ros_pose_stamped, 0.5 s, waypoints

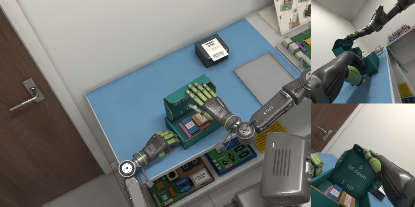R 493 64 1003, 69 24 -68, 64 24 73, 31, tips 56 104 75, 27 146 95, 4 154 102, -18 146 97, -40 126 82. L 455 197 887, 19 -76 -62, -16 60 -78, 20, tips 15 -29 124, 21 -64 125, 4 -64 125, -12 -65 122, -27 -67 109. Base. Camera -217 365 2231, 55 -11 -83, -38 -92 -13
right_pose: {position: {x: 0.4934, y: 0.0642, z: 1.0027}, orientation: {x: 0.524, y: 0.752, z: 0.324, w: 0.233}}
right_gripper: {position: 0.0309}
right_thumb: {thumb_x: 0.0558, thumb_y: 0.1036, thumb_z: 0.0746}
right_index: {index_x: 0.0268, index_y: 0.1455, index_z: 0.0946}
right_middle: {middle_x: 0.0043, middle_y: 0.1535, middle_z: 0.1018}
right_ring: {ring_x: -0.0175, ring_y: 0.1455, ring_z: 0.0965}
right_little: {little_x: -0.0400, little_y: 0.1257, little_z: 0.0816}
left_pose: {position: {x: 0.4555, y: 0.1965, z: 0.8872}, orientation: {x: -0.115, y: 0.893, z: -0.433, w: 0.053}}
left_gripper: {position: 0.0205}
left_thumb: {thumb_x: 0.0149, thumb_y: -0.0288, thumb_z: 0.1242}
left_index: {index_x: 0.0208, index_y: -0.0642, index_z: 0.1252}
left_middle: {middle_x: 0.0041, middle_y: -0.0643, middle_z: 0.1251}
left_ring: {ring_x: -0.0123, ring_y: -0.0654, ring_z: 0.1217}
left_little: {little_x: -0.0274, little_y: -0.0671, little_z: 0.1094}
base: {forward: 0.0000, left: 0.0000, turn_left: 0.000}

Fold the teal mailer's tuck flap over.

right_pose: {position: {x: 0.5142, y: 0.0698, z: 0.9502}, orientation: {x: 0.507, y: 0.724, z: 0.383, w: 0.270}}
right_gripper: {position: 0.0290}
right_thumb: {thumb_x: 0.0561, thumb_y: 0.1036, thumb_z: 0.0753}
right_index: {index_x: 0.0278, index_y: 0.1435, index_z: 0.0956}
right_middle: {middle_x: 0.0043, middle_y: 0.1532, middle_z: 0.1021}
right_ring: {ring_x: -0.0171, ring_y: 0.1438, ring_z: 0.0981}
right_little: {little_x: -0.0413, little_y: 0.1231, little_z: 0.0831}
left_pose: {position: {x: 0.4577, y: 0.1963, z: 0.8850}, orientation: {x: -0.115, y: 0.893, z: -0.432, w: 0.053}}
left_gripper: {position: 0.0210}
left_thumb: {thumb_x: 0.0150, thumb_y: -0.0284, thumb_z: 0.1248}
left_index: {index_x: 0.0207, index_y: -0.0648, index_z: 0.1252}
left_middle: {middle_x: 0.0041, middle_y: -0.0648, middle_z: 0.1252}
left_ring: {ring_x: -0.0124, ring_y: -0.0656, ring_z: 0.1217}
left_little: {little_x: -0.0273, little_y: -0.0669, little_z: 0.1094}
base: {forward: 0.0001, left: 0.0002, turn_left: 0.000}
